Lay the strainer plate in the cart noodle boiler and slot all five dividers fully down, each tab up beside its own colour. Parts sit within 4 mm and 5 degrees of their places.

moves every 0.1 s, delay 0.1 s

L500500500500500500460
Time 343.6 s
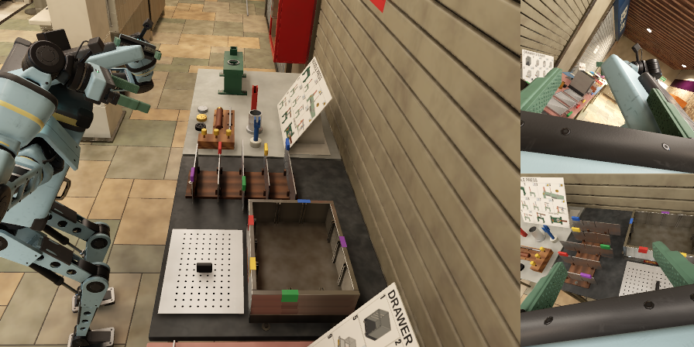C538 R438618466579551534543493410110e378632385 L418614540531471410409463480110e387687641

L502502504501500500460
L505503512501500500460
L511506524502499500460
L512507535504500499460
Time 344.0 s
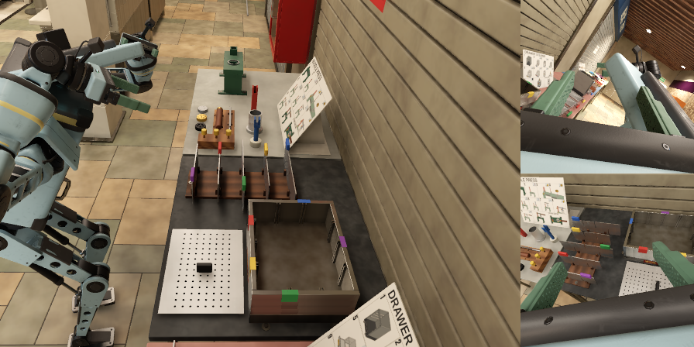C538 R438618466579551534543493410110e378632385 L420615546532472409409463480066e383688644

L511512542508501500467
L508520545513501501500
L506526545517502501500
L504527544518502501500
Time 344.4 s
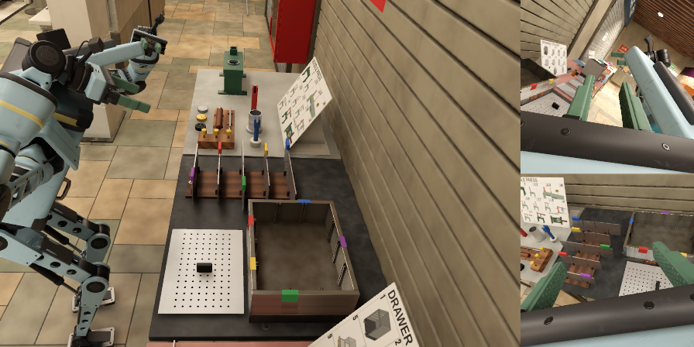C538 R438618466579551534543494410110e378632385 L423623565531489405409466475033e374692649

L504527543518502501500
L504528544519502501500
L504528544519502501500
L504528544519501502500
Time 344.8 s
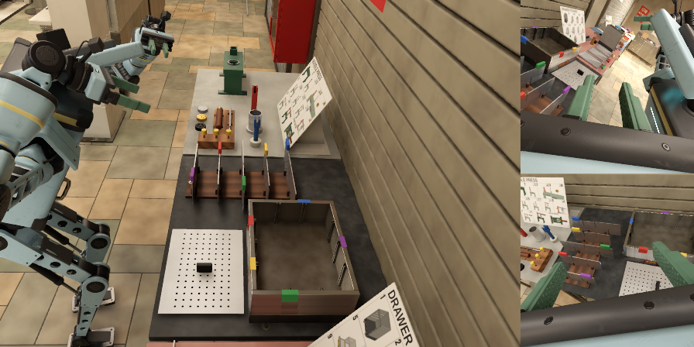C538 R438618466579551534543494410110e378632385 L425635585528516405409472469033e366689655

L504528545519501502500
L504528546519502501500
L504528546518502501500
L504528547519501502500
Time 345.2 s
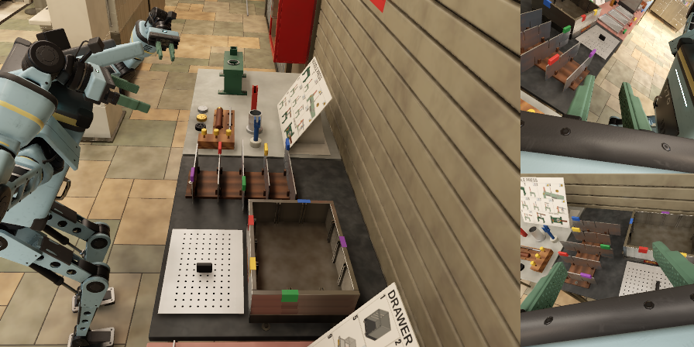C538 R438618466579551534543493410110e378632385 L426648605525541413409480464033e361683658

L504527547519501502500
L504527546519502501500e491482507
L504527546519502501500e485474510
L503526547518501502500e485473509
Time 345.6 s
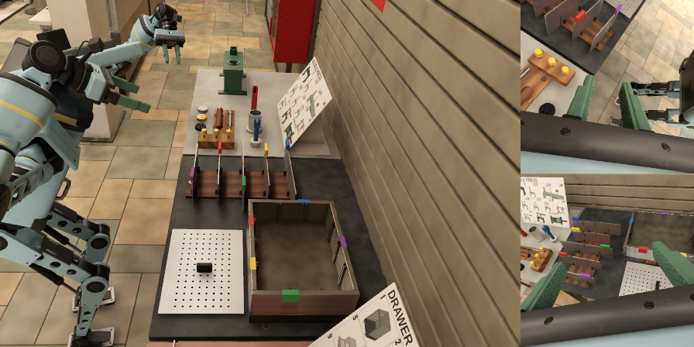C538 R438618466579551534543493410110e378632385 L428660625522565427408488462033e357675661

L503526547518501502500e488477506
L504525546518501501500e492480504
L504522540516501500500e495483503
L503518534513501501500e497488501
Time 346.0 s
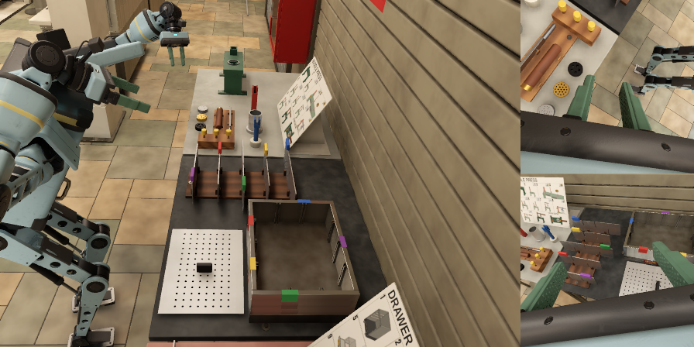C538 R438618466579551534543494410110e378632385 L429671645519582446408496461033e353666663

L502514526510501501500
L502510519508501500500
L501507511505500500500
hold
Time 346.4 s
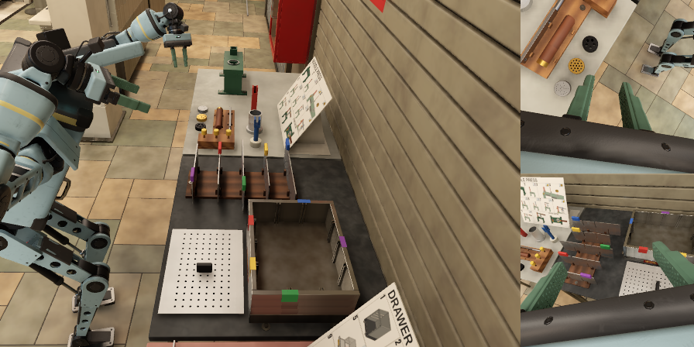C538 R438618466579551534543493410110e378632385 L429675654518588455407499462033e353664663

L500500501
hold
hold
R499497500 L500496499
R498489500e491488500 L500488499501500499500e503495498
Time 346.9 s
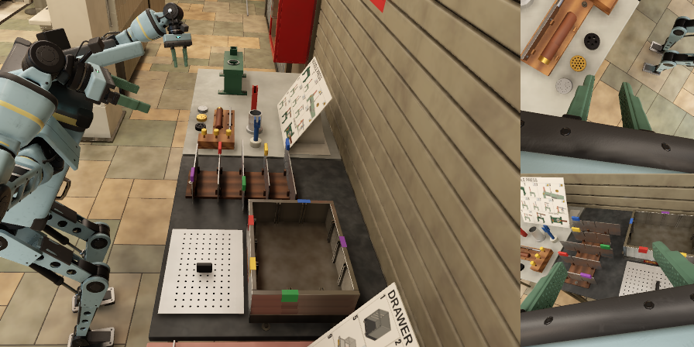C538 R438618466579551534543494410110e377631385 L429675654518588456408499462033e353664663

R498480499500500499500e485478500 L500479500e505489497
R498474499e484472501 L499473500e506484496
R499476500e486473501 L499476500500500500500e505483496
R500480500e488475500 L500480500e502483496
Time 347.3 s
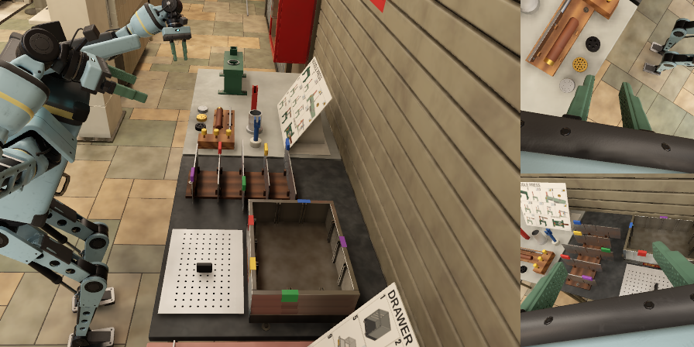C538 R437608466580550534543493410110e371620386 L429665654519588456408501462033e356658662

R501482500e489476499 L501483500e501482496
R501484500e489475499 L501485500e500482496
R503491501e490477498 L501492500500500501500e498484496
R504499501500500501500e494487499 L501501500e499493498
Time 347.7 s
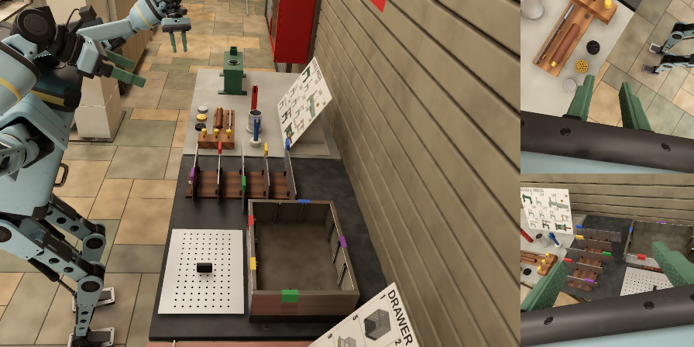C538 R437600466580550534543493410110e366609385 L429658654519588456408501462033e356650660

L501504500500500501500
hold
hold
L499498500
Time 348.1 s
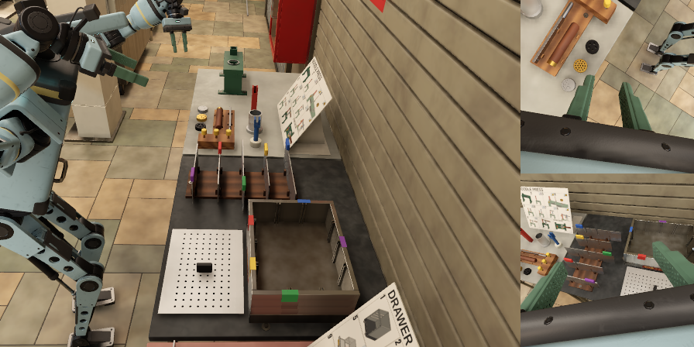C538 R438601466579551534543494410110e366609385 L429659654518588456408499462033e356650660

hold
B501498499
B503494497
B505490495
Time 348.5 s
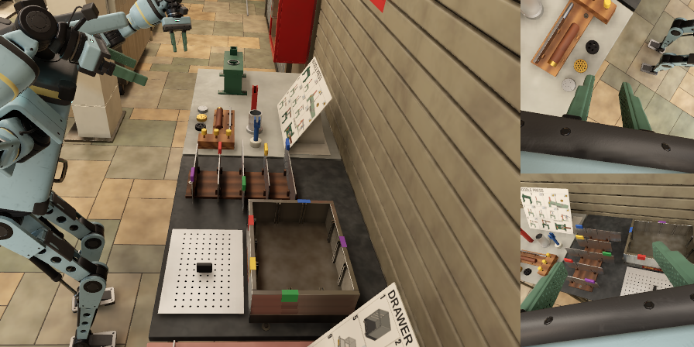C538 R438601466579551534543493410110e366609384 L430659654518588456408500462033e357650659

B507487493
B508483491
B509480489
B511477487
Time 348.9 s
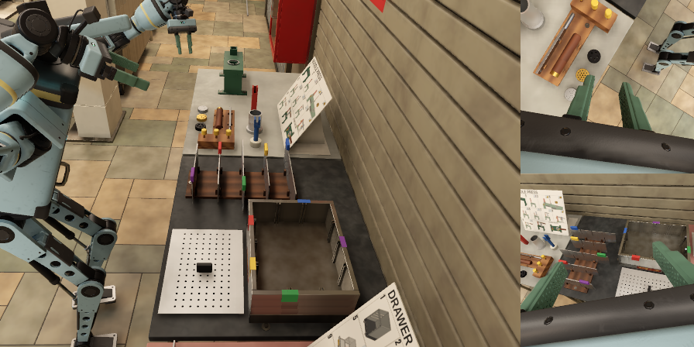C538 R442601458580551532541493409110e368609377 L438659646517588456407500464033e366650652

B513474486
B514471485
B515469483
B515467482
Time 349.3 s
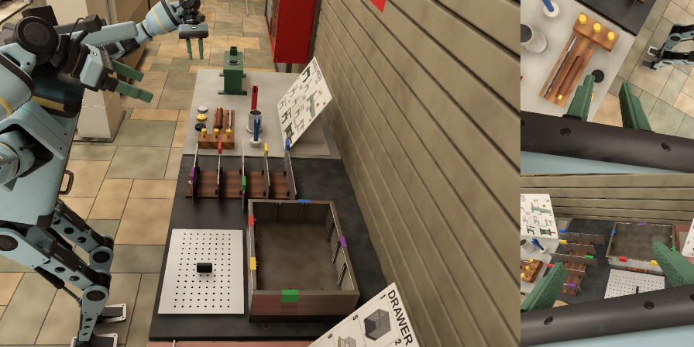C538 R448601443581551529537493407110e370609365 L452659631515588455405500468033e381650640

B516465481
B517464481
B518463480
B518462480
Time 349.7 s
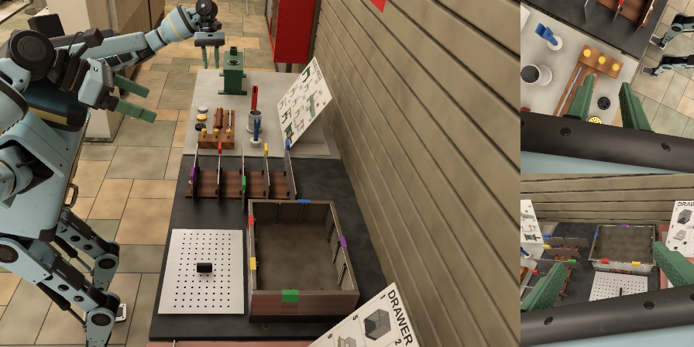C538 R454601423583551524531494405110e372609350 L469658611512588454403500474033e400650623

B518462480
B518462479
B518461479
B518462480
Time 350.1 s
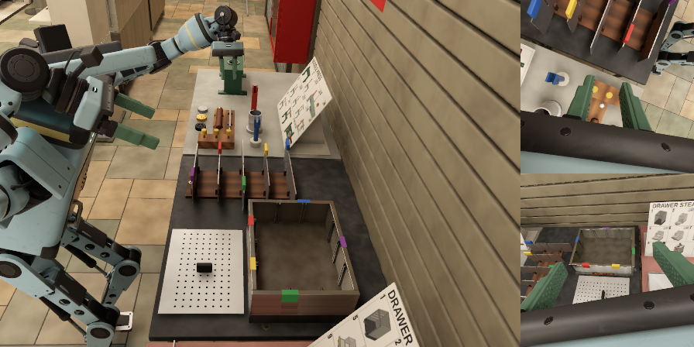C538 R460601401584551519525493403110e373609333 L487658587509588454402500480033e419650604

B518463480
B517465480
B516467482
B515468483
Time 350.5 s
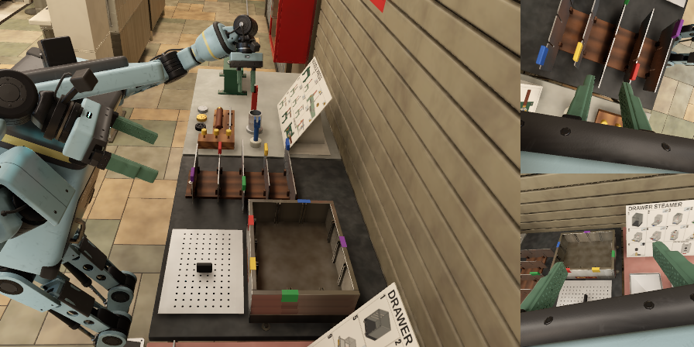C538 R464601380585551514519494402110e374609318 L503658564506588453401499486033e435650586

B514470484
B513473486
B512476487
B510479489
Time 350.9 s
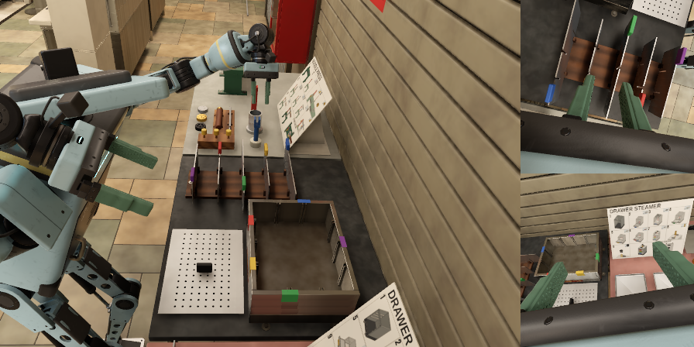C538 R467601362586551510515494401110e374609306 L514658545504588453400500491033e447650571

B509482490
B507485492
B505489494
B504493496
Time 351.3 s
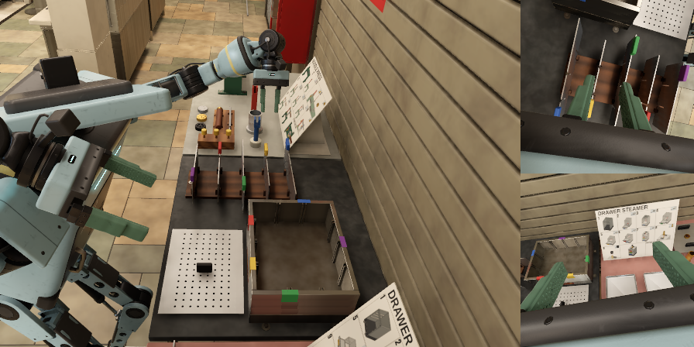C538 R468601352586551507512494401110e373609299 L520658533503588453400500494033e453650562

B502496498
hold
hold
hold
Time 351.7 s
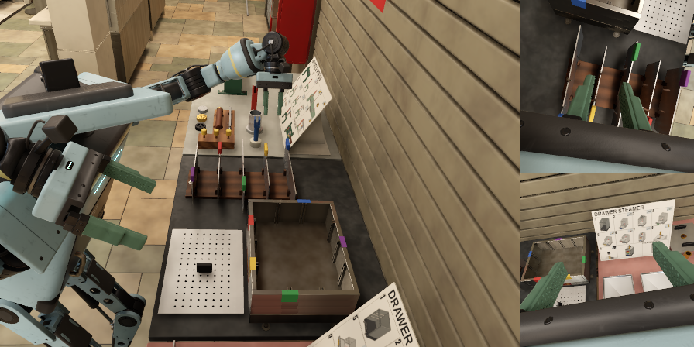C538 R468601351586551507511494401110e373609298 L521658531502588453400500494033e454650561

hold
hold
R502507493506502501460 L500502500
R505515485513504502460 L499505500e497499503
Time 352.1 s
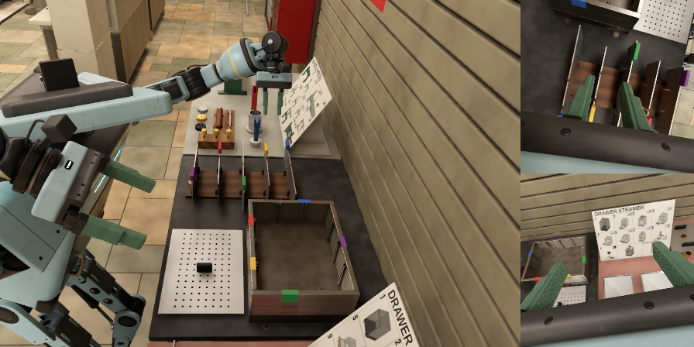C538 R468601351586551507511495401110e374610297 L521658531502588453400500494033e454650561

R509526479519506503460 L499507499499501499500e495499505
R513535478522507505460 L500509499e492500506
R514536485519505506464 L500509499499500500500
R513532492513503506500 L500507499499500500500
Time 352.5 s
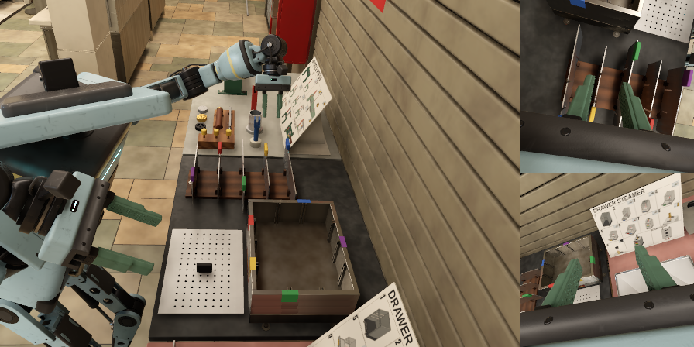C538 R472613342583553515502524403054e385631288 L521662531503588452400500495033e451650563

R512529496511502505500 L499507500499501499500
R514533499511501506500e543552498 L499508500499501499500e494500504
R519544503512501509500e528545503 L500509499e494499505
R520549508511501510500e517536505 L499511499499500500500e494501504
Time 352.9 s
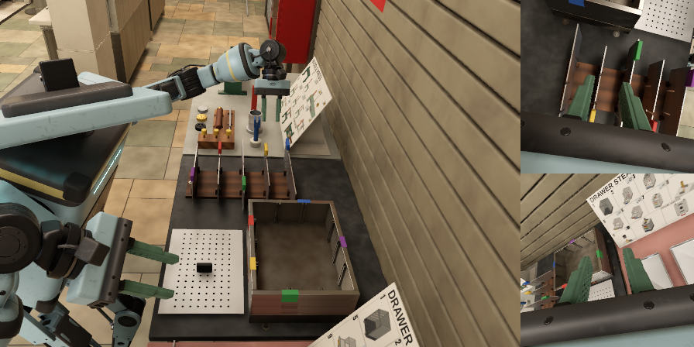C538 R479628342578558523497541409040e402653288 L521665531503587451400501496033e449651564

R521549516510499510500 L499512499498500500500
R520547522507498510500 L500511499
R519546526505498510500e515510504 L500513498
R517542529503497510500e528516508 L499512498
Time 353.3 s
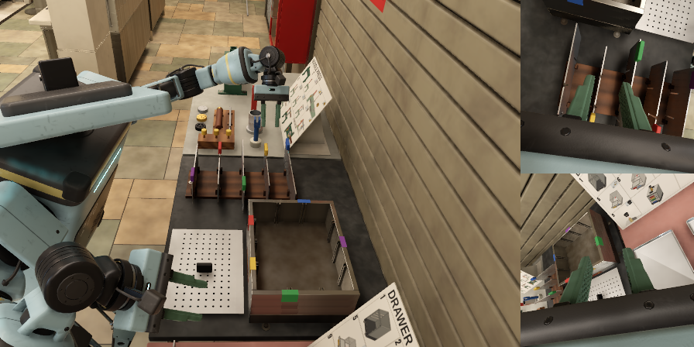C538 R487649350568566532491551415040e408661290 L521670530503586449400501496033e447653565

R516542533502497510500 L500512498
R514539536500497510500 L500511498
R511537539498496509500 L500511498
R509536541496495509500 L500512498501499500500
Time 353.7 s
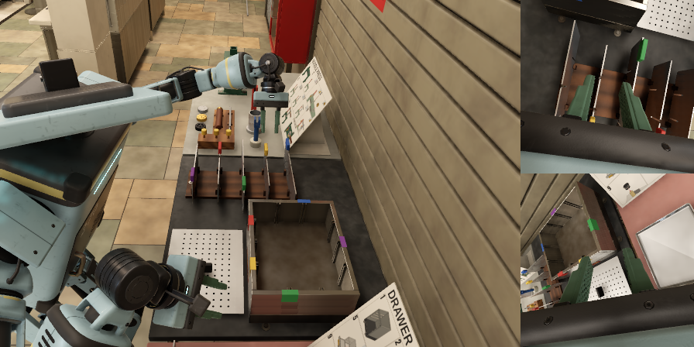C538 R493667365556575536487551415040e425671297 L521676529503586449400501496033e446655566

R506535542495496509500 L501512498501499501500
R503533543494496508500 L501512498501499501500
R501533544493495507500 L501512498501499501500
R498531544493495506500 L501511499502499501500
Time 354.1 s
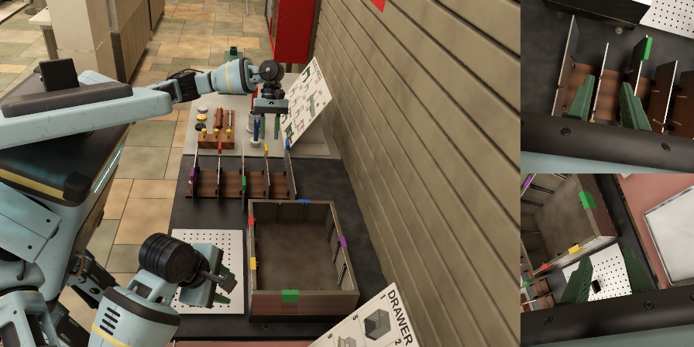C538 R495683384543584533488541410040e442679311 L521681528503587451400500494033e446656566

R495529545492496506500 L501511499
R492529545490496505500e532501534 L501512499501499500500
R490529545490495503500e530491530 L501512500
R487528543490495502500e528490532 L501511501501500500500
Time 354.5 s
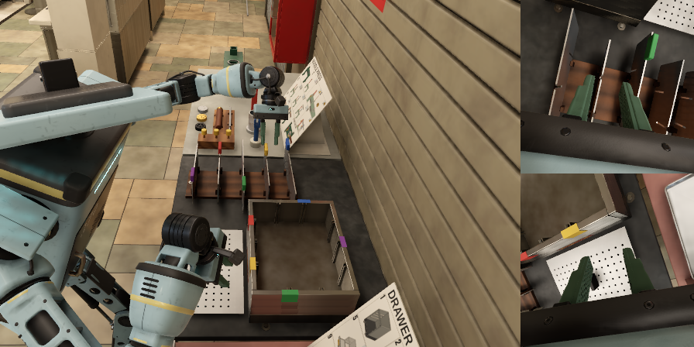C538 R492696404535591523491528404040e455680326 L521686528503588453400499493033e446658566

R484529542489495501500e528490536 L501512501
R482529540489495499500e526488538 L501512501500501500500
R481529537489495497500e523489539 L501511502
R481526532491496495500e519488537 L501509502499501499500
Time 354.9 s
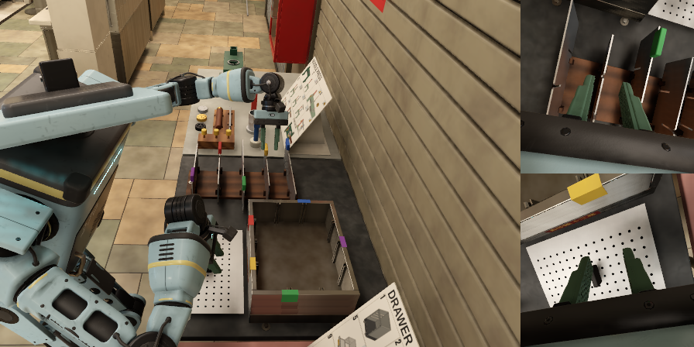C538 R484708422534593510499511401040e466675343 L522691528502588453400499494033e446659566

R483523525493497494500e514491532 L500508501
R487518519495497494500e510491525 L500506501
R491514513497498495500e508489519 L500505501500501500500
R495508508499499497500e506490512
